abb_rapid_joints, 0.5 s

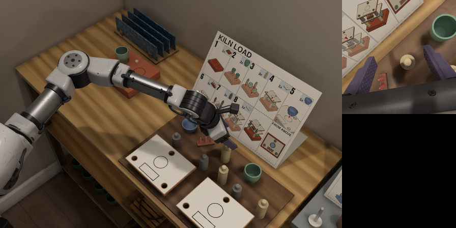R joints -2 101 95 91 -77 -60 135, 723 -472 131, 36 -42 -83, -77 -64 0, 76. Torso joints 619. Base. Camera -38 -662 1154, 57 30 -77, 45 -89 -1
MoveAbsJ [-2.5,100.5,94.9,91.2,-77.3,-59.5,134.9], vmax, fine, tool0;
g_MoveTo 75.7;
Set_torso [619.0];
Set_base [0.0,0.0,0.0];

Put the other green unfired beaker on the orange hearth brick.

MoveAbsJ [10.8,98.4,95.4,80.3,-78.5,-58.4,140.8], vmax, fine, tool0;
Set_base [-0.1,-0.1,0.0];
